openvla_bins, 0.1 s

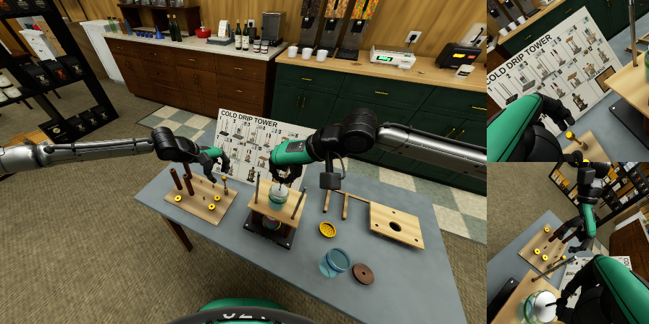R 102 44 472, 5 61 79, -90 -32 31, 3, tips 15 32 124, 16 56 125, 6 45 64, -10 42 58, -22 41 52. L -81 42 585, 15 74 65, -57 61 -56, 36, tips 15 -21 124, 24 -73 125, 6 -72 125, -10 -40 66, -21 -40 59. Base. Head 0 43. Camera 1390, 0 -70 -72

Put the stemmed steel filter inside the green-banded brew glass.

128 129 129 128 128 128 0 128 128 128 128 128 128 128 128 128 128 128 128 128 128 128 128 128 128 128 128 128 96 128 128 128 128 128 128 128 128 128 128 128 128 128 128 128 128 128 128 128 128
